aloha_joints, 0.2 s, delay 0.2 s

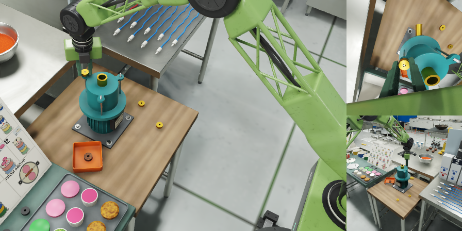R joints 0 49 82 0 49 -131, 988 2 232, 0 0 -100, -75 -66 0, 23. Torso joints 681. Base. Camera 417 723 1190, 19 -59 -78, -88 -45 12
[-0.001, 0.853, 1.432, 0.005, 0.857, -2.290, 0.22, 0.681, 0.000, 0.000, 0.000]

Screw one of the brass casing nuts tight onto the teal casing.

[-0.002, 0.852, 1.433, 0.002, 0.856, -1.621, 0.00, 0.681, 0.000, 0.000, 0.000]
